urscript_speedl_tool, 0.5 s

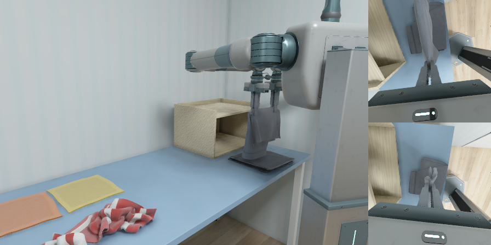R 533 251 1505, -1 100 0, 65 0 -76, 8. L 385 250 1382, -1 100 0, 64 1 -77, 7. Base. Camera 563, 0 22 98, 100 -1 0

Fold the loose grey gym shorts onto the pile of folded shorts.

speedl(in_tool([-0.004, -0.002, 0.000, 0.00, 0.00, 0.00]), a=5) # right
rq_move(239) # right
speedl(in_tool([-0.004, -0.002, 0.000, 0.00, 0.00, 0.00]), a=5) # left
rq_move(246) # left
set_base([-0.001, 0.002, -0.001])
